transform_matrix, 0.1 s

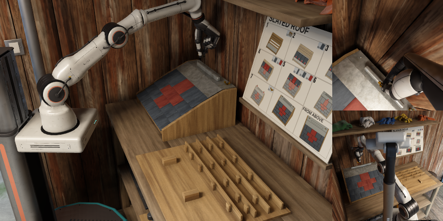R 700 465 317, -16 -10 -98, 78 60 -19, 0, tips 21 58 176, 24 76 178, 9 64 89, -14 60 79, -31 59 72. Base. Camera 689 -1356 928, -9 88 -46, 100 8 -4
matrix: -0.610 0.776 -0.157 0.700 0.792 0.601 -0.105 0.465 0.013 -0.188 -0.982 0.317; gripper: 0.000; thumb: 0.021 0.058 0.176; index: 0.024 0.076 0.178; middle: 0.009 0.064 0.089; ring: -0.014 0.060 0.079; little: -0.031 0.059 0.072
base: 0.000 0.000 0.000

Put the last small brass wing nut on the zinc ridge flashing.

matrix: -0.547 0.833 -0.084 0.690 0.837 0.543 -0.059 0.517 -0.004 -0.103 -0.995 0.315; thumb: 0.026 0.090 0.162; index: 0.029 0.044 0.162; ring: -0.014 0.061 0.079; little: -0.030 0.059 0.072
